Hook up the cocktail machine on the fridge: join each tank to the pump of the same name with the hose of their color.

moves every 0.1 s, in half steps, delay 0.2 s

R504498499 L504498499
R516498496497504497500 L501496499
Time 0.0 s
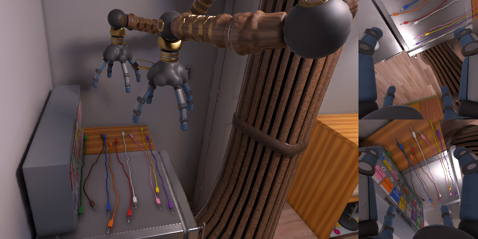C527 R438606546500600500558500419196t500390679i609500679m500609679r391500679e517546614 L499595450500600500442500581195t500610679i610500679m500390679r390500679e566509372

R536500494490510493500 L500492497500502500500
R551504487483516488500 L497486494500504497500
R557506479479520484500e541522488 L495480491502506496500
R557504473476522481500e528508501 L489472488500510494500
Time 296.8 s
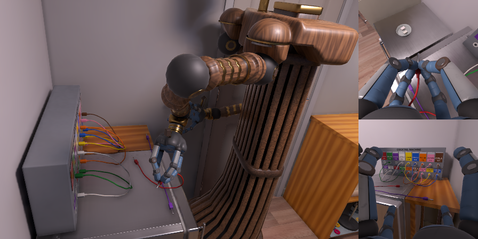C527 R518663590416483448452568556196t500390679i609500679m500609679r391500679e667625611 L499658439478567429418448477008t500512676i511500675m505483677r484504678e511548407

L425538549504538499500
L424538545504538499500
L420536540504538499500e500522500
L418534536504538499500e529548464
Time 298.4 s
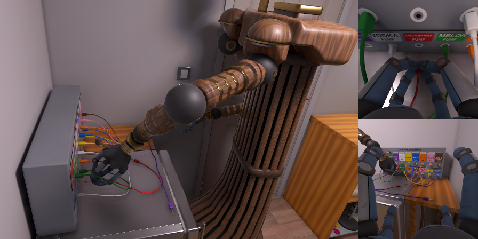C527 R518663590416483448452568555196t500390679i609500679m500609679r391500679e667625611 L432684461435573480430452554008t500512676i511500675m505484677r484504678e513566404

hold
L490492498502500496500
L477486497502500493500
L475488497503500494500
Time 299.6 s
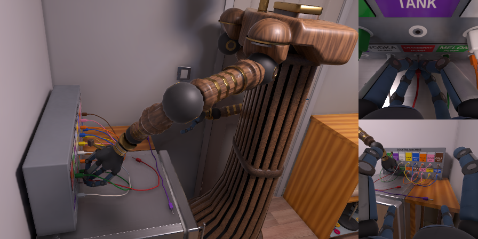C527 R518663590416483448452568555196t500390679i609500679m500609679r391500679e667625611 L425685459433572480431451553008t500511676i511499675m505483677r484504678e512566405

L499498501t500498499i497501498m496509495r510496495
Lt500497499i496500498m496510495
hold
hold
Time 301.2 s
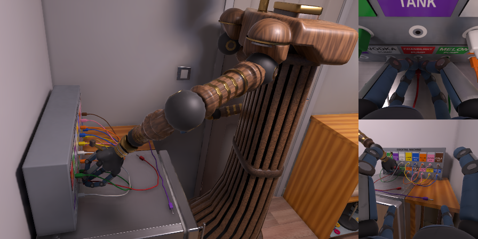C527 R518663590416483448452568555196t500390679i609500679m500609679r391500679e667625611 L424685459430569479433449554008t500511676i511499675m504483677r484504678e514571404

hold
L499498501
hold
L497500500t500492495i488501493m496518490r518496489
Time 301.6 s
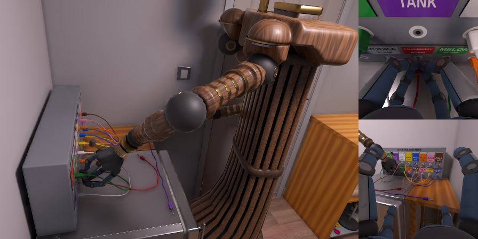C527 R518663590416483448452568555196t500390679i609500679m500609679r391500679e667626611 L424685459430569479434448554008t500511676i511499675m504483678r484504678e514571404

L496502501t500486491i479501486m496527483r528496482
L494502500t500486491m496528482r528496482
L492502500i479501485
L489502500
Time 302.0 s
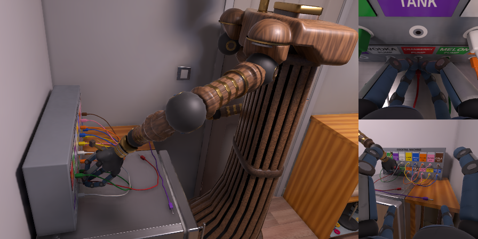C527 R518663590416483448452568555196t500390679i609500679m500609679r391500679e667626611 L424685459430568479434448554006t500510675i511499675m504484677r485505677e514572404

L486502497
Lr528495481
L494502500i480502487
hold
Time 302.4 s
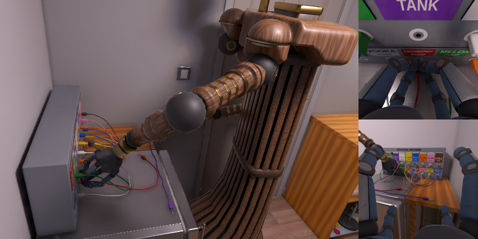C527 R518663590416483448452568555196t500390679i609500679m500609679r391500679e667626611 L423685459430568479434448554005t500509675i510499674m504484677r485505677e513572405

hold
L496502501
hold
Lt500488492i481502487m496526483r526496483
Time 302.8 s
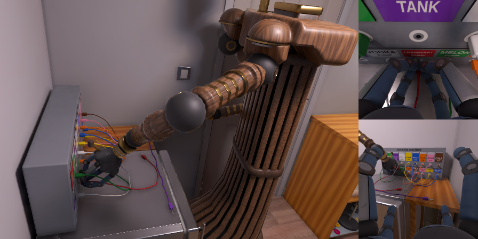C527 R518663590416483448452568555196t500390679i609500679m500609679r391500679e667626611 L422685459430568479434448554005t500509675i510499674m504484677r485505677e513572405

Lt500494497i490501495m498513493r513497493
L499502501t500501500i500501500m500501500r501500500
Li501500500m500499500r499500500
L496500501t500502500i502500500m500499500r499500500
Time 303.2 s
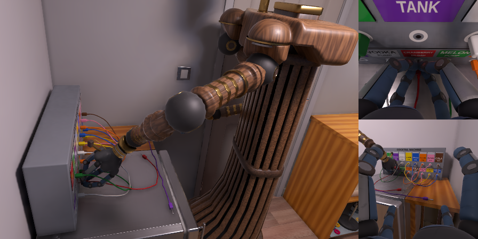C527 R518663590416483448452568555196t500390679i609500679m500609679r391500679e667626611 L422685459430568479434448554005t500509675i510498674m504484677r485505677e513572405

L499498501i502500499m499498499r498499499
L501496501i499500499m499501499r501500499
L514500506499500501500t500507501i506500501m498495500r494499500
L531508512498500504500t500510502i508501504m496494501r494495501
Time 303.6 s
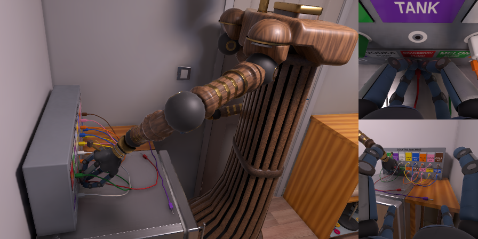C527 R518663590416483448452568555196t500390679i609500679m500609679r391500679e667626611 L422685459430568479434448554010t500511675i513498675m505482678r483505678e513572405

L543510514498500507500t500501503i503502504m496497501r502494501
L546508514497500508500t500500502i501501503m497498501r502496501
L536506512t500497501i497501501r504499501
L517504506t500502500i501500500r504500500
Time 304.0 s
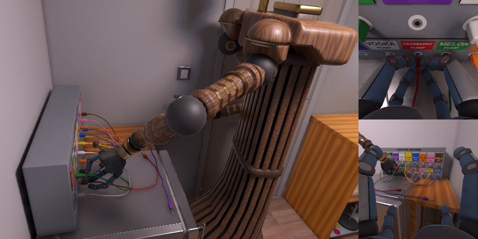C527 R518663590416483448452568555196t500390679i609500679m500609679r391500679e667625611 L427687460428566479435447555022t500519678i519499678m501477678r478501678e515575403

Lt500499500i499500500m500501500r501500500
Lt500498499i497500498m500503499r502500498
L496498501t500497500i497500500m500502500r503500500
L487496498t500498500i497500500m500504500
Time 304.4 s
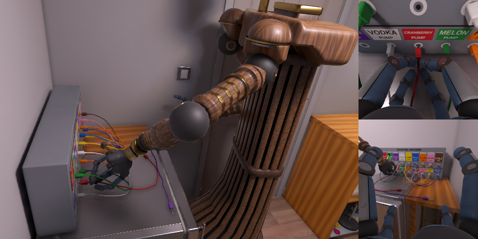C527 R518663590416483448452568555196t500390679i609500679m500609679r391500679e667626611 L432688461427565478436446555022t500518679i518500679m500477679r483500679e517578403

L483496497m500504501
L480498497m500504500r501500500
L478498494t500501501i502502502m500505500
L472498491t500501500i500504500m500503498r503500498
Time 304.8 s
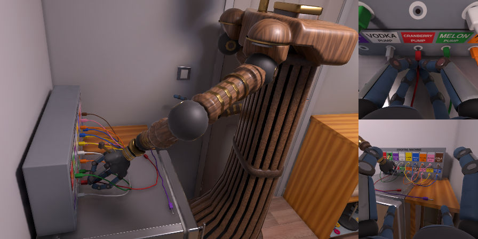C527 R518663590416483448452568555196t500390679i609500679m500609679r391500679e667625611 L429688461427565478436446555014t500514678i513498677m500480679r486500679e516577403

L469498488t500501501r504500498
L465500486
L473500489
L480502491
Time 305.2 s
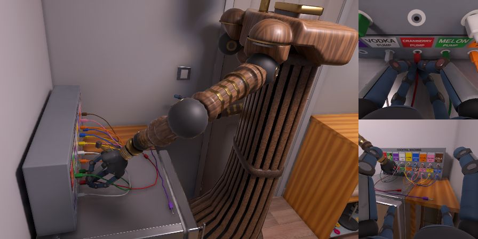C527 R518663590416483448452568555196t500390679i609500679m500609679r391500679e667626611 L426687460427565479436446555008t500511676i510494676m499483678r487499678e515576404

hold
hold
hold
hold
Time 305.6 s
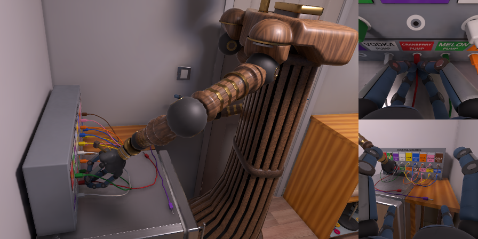C527 R518663590416483448452568555196t500390679i609500679m500609679r391500679e667626611 L425687460427565479436446555007t500510676i510492675m499483678r487499678e514576405

hold
hold
hold
hold
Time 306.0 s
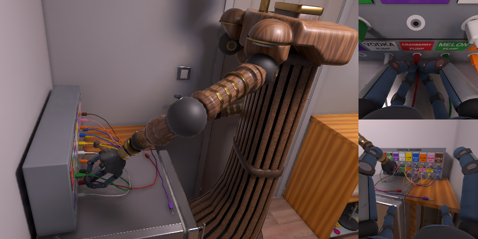C527 R518663590416483448452568555196t500390679i609500679m500609679r391500679e667626611 L425687460427565479436446555007t500509676i510492675m499482678r487499678e514576405

hold
hold
L503504497t500504502i502507502r502501499
L523506503t500508503i507507503m501498500r497501500
